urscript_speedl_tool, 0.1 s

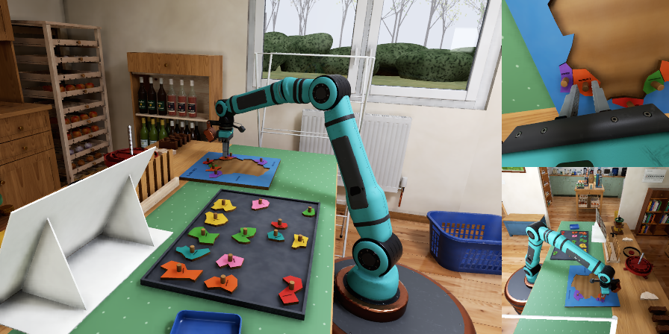R -106 489 1562, 0 100 0, -18 0 -98, 24. Camera 527, 1 33 94, 100 -4 0

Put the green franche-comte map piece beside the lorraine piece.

speedl(in_tool([0.049, 0.061, -0.083, 0.00, 0.00, -0.27]), a=5)
rq_move(199)
